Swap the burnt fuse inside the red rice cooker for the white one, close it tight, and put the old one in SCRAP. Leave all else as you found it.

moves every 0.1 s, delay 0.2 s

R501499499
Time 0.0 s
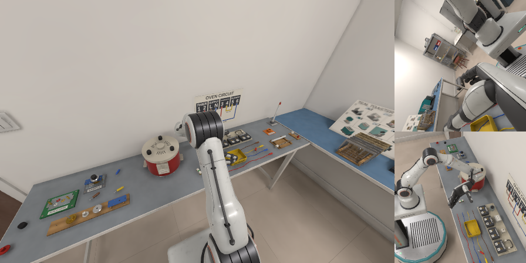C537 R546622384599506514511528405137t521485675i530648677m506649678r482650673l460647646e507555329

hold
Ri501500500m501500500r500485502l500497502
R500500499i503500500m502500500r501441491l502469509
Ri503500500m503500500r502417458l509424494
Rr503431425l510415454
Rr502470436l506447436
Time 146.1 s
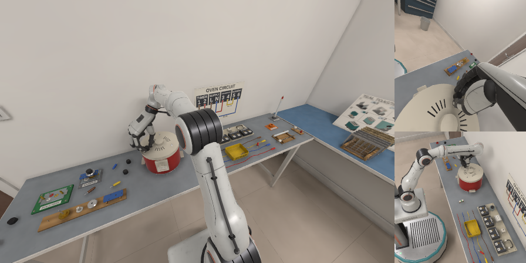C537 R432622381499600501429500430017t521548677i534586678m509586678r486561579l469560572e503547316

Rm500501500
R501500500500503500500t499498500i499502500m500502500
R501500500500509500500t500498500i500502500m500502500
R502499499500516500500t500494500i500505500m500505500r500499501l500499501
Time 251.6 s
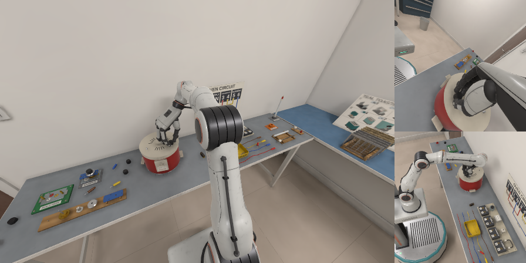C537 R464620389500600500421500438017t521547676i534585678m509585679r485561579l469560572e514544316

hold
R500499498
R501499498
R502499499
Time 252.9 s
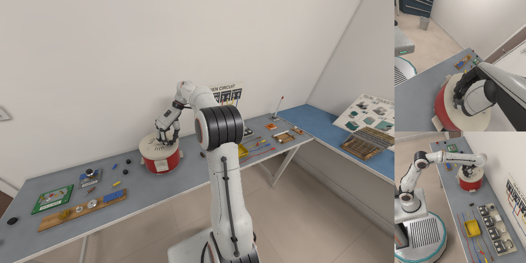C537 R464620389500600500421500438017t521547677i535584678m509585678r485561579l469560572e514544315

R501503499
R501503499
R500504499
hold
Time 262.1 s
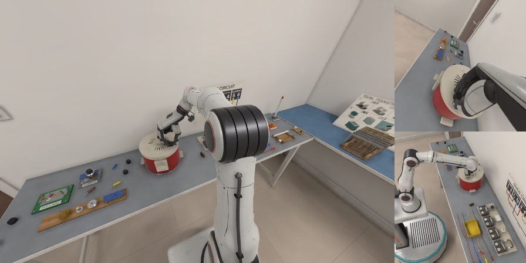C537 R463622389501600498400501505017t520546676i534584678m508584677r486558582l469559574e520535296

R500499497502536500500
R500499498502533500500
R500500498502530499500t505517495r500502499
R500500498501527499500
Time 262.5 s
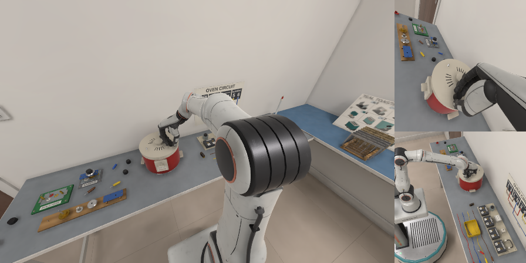C537 R463622389500600499417501555017t520546676i534584678m508584677r486560580l469559573e523532281

R500500498501524499500
R500500498501523499500
R500500498501522499500
R500500498501521499500
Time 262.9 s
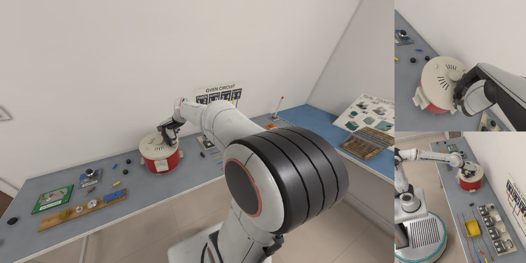C537 R463622389500600499439501579017t520546676i534584678m508584677r486561579l469559573e525531275

R500500498501522499500
R500500498500523499500
R499500498500524499500
R499500499500526499500
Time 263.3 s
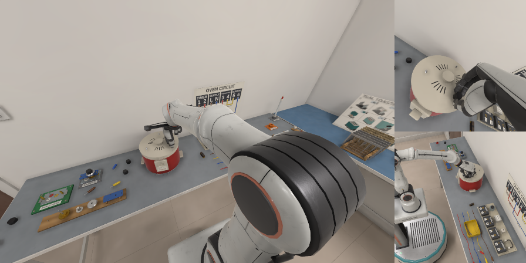C537 R463622389500600500469500595017t520547676i534585679m508585677r486561579l469559573e526531271

R499499499500530499500
R499499499500534499500
R499499499501537499500
R499499500500539498500
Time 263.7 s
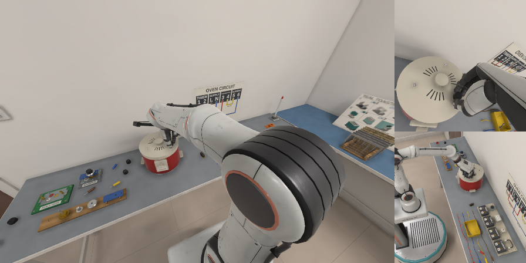C537 R463622388499600500516501599017t520547676i534585679m508585677r486561579l469559573e523531275

R499499500500539498500
R499499500500539499500
R499498500500539499500
R499498501499538499500
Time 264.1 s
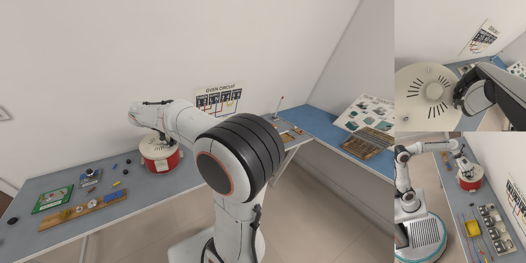C537 R463622388499600501562500578017t521546676i534585679m508584677r486561579l469559573e516533283

R499499501499532499500
R499499500499523500500t504513497i498491498m500495498
R499498500499513500500t502505499i499497499m500498499
Rt500499500i500500499m500500499
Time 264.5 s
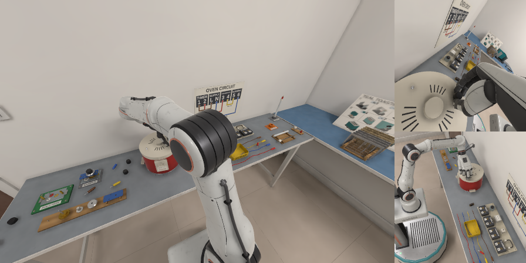C537 R463622388500600500594500535017t520547676i534585679m508585678r486561579l469559573e502538297

R500499500500499500500t500498500i500501500m500501500
R500499500500497500500t500498500i500501500m500501500
R500498500500491500500t501498500i500502500m500502500
R501499500500483500500t501495500i500505500m500505500r500499501l500499501
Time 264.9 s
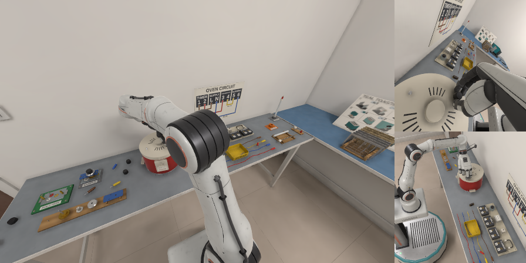C537 R463622389500600500595500532021t520545677i534587679m508587678r486561579l469559573e501539299

R501499499500474501500i500507499m500506499r500498506l501497504
R502499498500466501500m500505500r500498505l501496506
R502498498500462501500i499502499m500502500r500498509l501498507
R502498498500462501500
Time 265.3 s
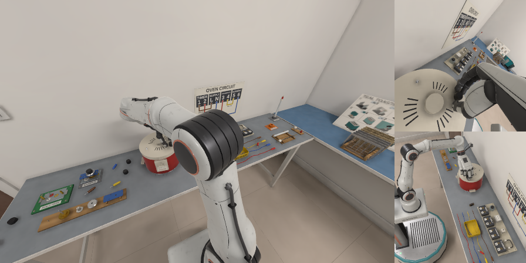C537 R463623389500600499580500559031t521540677i534593678m508593677r486559583l469557575e506536293

R502499499500461501500r500499507l501500502
R502499499501462501500r500500503l501500502
R502499499501463502500r500500503l500500503
R502499498500464502500
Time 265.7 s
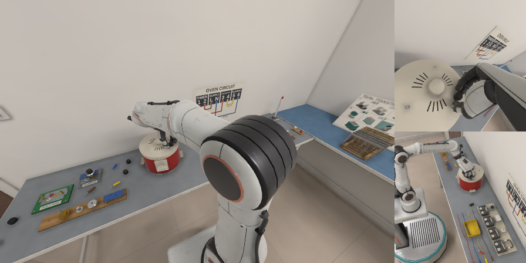C537 R463623389501600499528501596033t521540676i533594678m508594678r486557592l470556581e520532278

R502499499500467501500l500500502
R502498500501472501500
R502499500500476502500
R502499500500478502500
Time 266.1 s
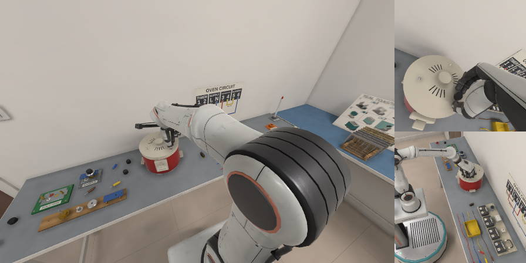C537 R463623388502600499484501599033t521540676i533594678m508594678r486557594l469556584e525531273

R502499500500479502500
R501499500500479501500
R501499501500479501500
R501500500499478501500
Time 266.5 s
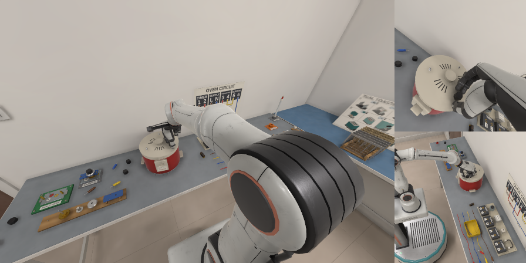C537 R463622388501600500449501586033t521540676i533594678m508594678r486557594l469556584e526531272

R501499500499477502500
R501499500499475502500
R501499500499472501500
R500499500499469501500
